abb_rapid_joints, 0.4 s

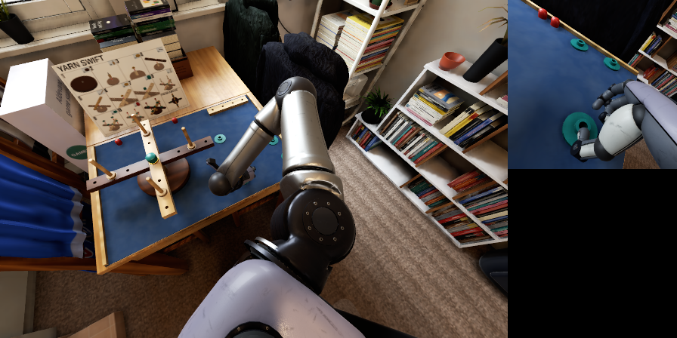R joints 101 58 35 128 52 92 22, 342 -299 39, 35 -15 -93, -40 -92 0, 19, tips 13 17 90, 14 61 91, 5 37 62, -9 34 56. Torso joints 751. Base. Head -52 59. Camera 92 -55 668, 32 -40 -86, -78 -62 0
MoveAbsJ [100.6,57.6,35.0,127.8,51.8,92.4,21.8], vmax, fine, tool0;
g_MoveTo 19.2;
Set_thumb [13.1,17.1,90.4];
Set_index [13.8,61.3,91.4];
Set_middle [5.2,36.6,62.1];
Set_ring [-8.5,33.7,55.8];
Set_torso [751.4];
Set_base [0.0,0.0,0.0];
Set_head [-51.7,59.2];

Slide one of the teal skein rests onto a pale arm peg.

MoveAbsJ [95.8,54.4,34.9,123.9,50.3,89.4,24.3], vmax, fine, tool0;
Set_thumb [13.1,17.0,90.4];
Set_index [13.8,61.5,91.4];
Set_middle [5.2,36.6,61.5];
Set_ring [-8.5,33.7,56.0];
Set_base [0.0,0.1,0.0];
Set_head [-51.7,59.1];
